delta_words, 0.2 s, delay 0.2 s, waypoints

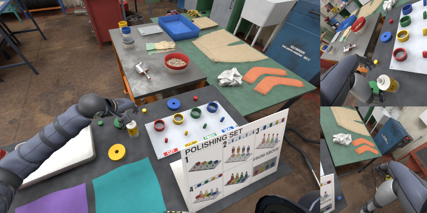R 532 240 219, 0 100 0, 53 0 85, 96, tips 15 -12 123, 21 106 124, 4 106 125, -13 107 122, -28 104 102. L -135 510 339, 0 100 0, -45 0 -89, 71, tips 15 -4 124, 24 -90 125, 6 -90 125, -10 -41 66, -22 -39 60. Base. Head -6 51. Camera 1502, 0 78 62, 100 0 0

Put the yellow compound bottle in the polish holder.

R left 1 L down 11 near 1 tipaway 0 close 1t500500500i500501500m500499500r500500499l500500500 B500500499
